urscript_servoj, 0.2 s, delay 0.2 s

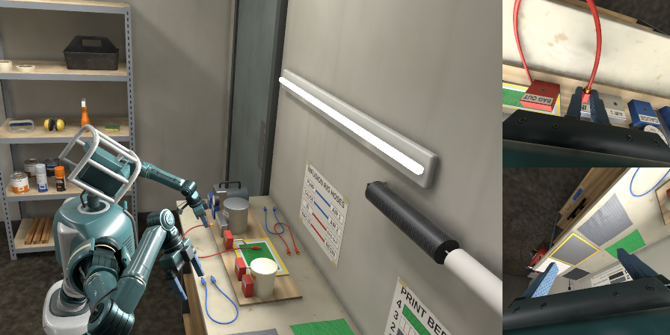R joints 157 78 -111 136 -78 112 -94, 306 -344 327, 39 -27 -88, 56 83 0, 110. L joints 111 74 -123 108 76 -57 39, 491 383 88, 41 1 -91, 0 100 1, 15. Torso joints 385. Base. Camera 133 -1362 1137, 28 88 -39, 96 -28 7
servoj([2.7328, 1.3682, -1.9308, 2.3790, -1.3568, 1.9512, -1.6354]) # right
rq_move(0) # right
servoj([1.9403, 1.2882, -2.1414, 1.8915, 1.3262, -0.9958, 0.6810]) # left
rq_move(219) # left
set_torso([0.385])
set_base([0.000, 0.000, 0.0000])

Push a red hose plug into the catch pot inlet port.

servoj([2.7337, 1.3679, -1.9300, 2.3776, -1.3557, 1.9526, -1.6363]) # right
servoj([1.8618, 1.2493, -2.1663, 1.8519, 1.2645, -0.9054, 0.7355]) # left
rq_move(255) # left
